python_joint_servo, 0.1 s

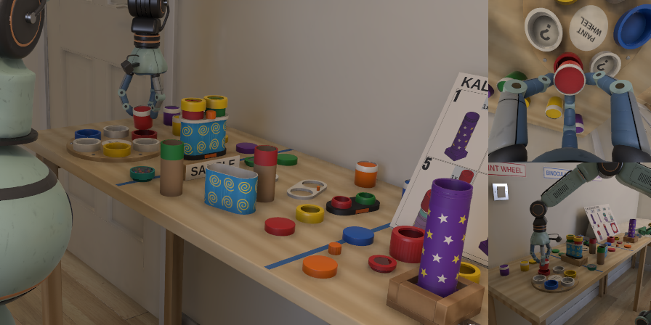R joints -35 53 69 -6 52 -47, 493 366 77, 0 0 -100, 7 100 0, 33, tips 0 -31 146, 27 16 146, -9 5 145. Torso joints 261. Base. Camera -410 -906 451, 66 68 -30, 73 -68 6
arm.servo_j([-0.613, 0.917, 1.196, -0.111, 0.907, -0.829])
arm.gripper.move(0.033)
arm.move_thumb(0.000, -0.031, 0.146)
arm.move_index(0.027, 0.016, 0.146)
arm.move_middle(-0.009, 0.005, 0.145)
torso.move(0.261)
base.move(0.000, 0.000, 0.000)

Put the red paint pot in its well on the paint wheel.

arm.servo_j([-0.611, 0.915, 1.200, -0.111, 0.906, -0.830])
arm.gripper.move(0.018)
arm.move_thumb(0.000, -0.009, 0.137)
arm.move_index(0.003, -0.005, 0.132)
arm.move_middle(0.008, -0.003, 0.135)
